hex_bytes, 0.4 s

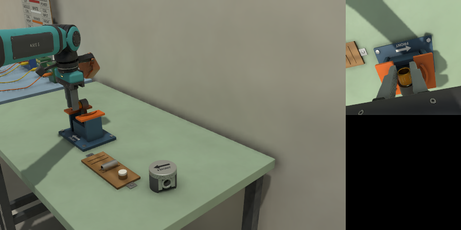R -337 437 1085, 1 100 0, -67 0 74, 24. Camera 571, 0 40 92, 100 1 0

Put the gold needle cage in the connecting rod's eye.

7998047FC800800800FFF
